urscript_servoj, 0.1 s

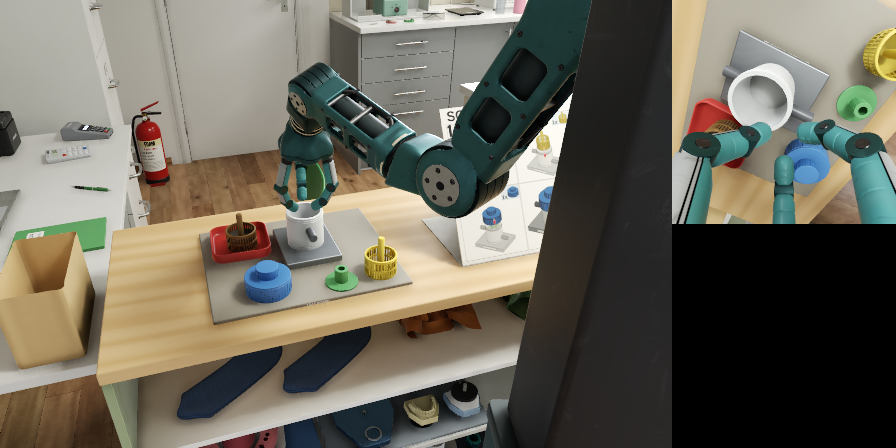R joints -47 20 89 -22 -70 -145, 445 332 998, 7 8 -99, -97 -23 -8, 28, tips 0 -22 153, 19 11 153, -20 11 153. Torso joints 842. Camera -411 241 1442, 86 3 -50, 3 -100 -2
servoj([-0.8136, 0.3501, 1.5583, -0.3766, -1.2159, -2.5393])
rq_move(207)
set_thumb([0.000, -0.022, 0.153])
set_index([0.019, 0.011, 0.153])
set_middle([-0.020, 0.011, 0.153])
set_torso([0.842])

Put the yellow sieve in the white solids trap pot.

servoj([-0.7567, 0.2472, 1.7224, -0.3418, -1.2959, -2.6253])
rq_move(206)
set_index([0.020, 0.011, 0.152])
